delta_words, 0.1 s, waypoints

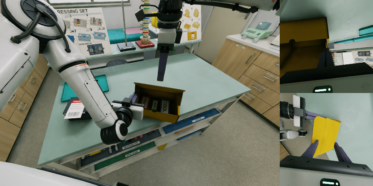R 88 246 362, 3 100 0, 19 -1 98, 70. L -22 386 363, 20 36 91, -98 3 20, 2. Base. Camera 507, 0 72 70, 100 0 0

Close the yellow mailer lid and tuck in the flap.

R left 10 down 30 near 10 tipaway 1 ccw 2 tipright 1 L down 3 tipnear 2 close 2 B500500500
